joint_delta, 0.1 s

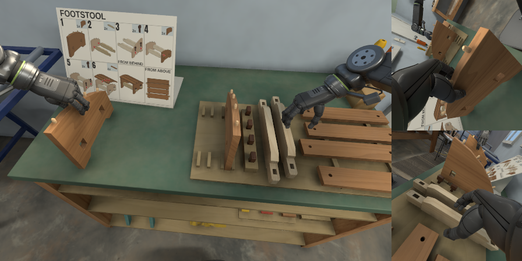R joints 99 66 -111 82 135 -74 -72, 493 -328 843, -20 3 -98, 16 99 0, 53, tips 13 7 104, 20 72 105, 5 72 105, -8 34 56, -18 33 50. L joints 80 65 -74 89 119 -74 -84, 539 288 896, 25 -4 -97, 16 99 0, 13, tips 13 -25 104, 20 -51 105, 6 -51 105, -9 -35 47, -18 -36 42. Torso joints 608. Base. Head -4 51. Camera 153 -6 1272, 62 -4 -79, -6 -100 0

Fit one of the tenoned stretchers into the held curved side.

R484447512448513497496485t500505500i500489500m500492500r501500500l500500499 L500500500499500499500488t502480493i498510496m498509495r500500500l500500500 B500500500
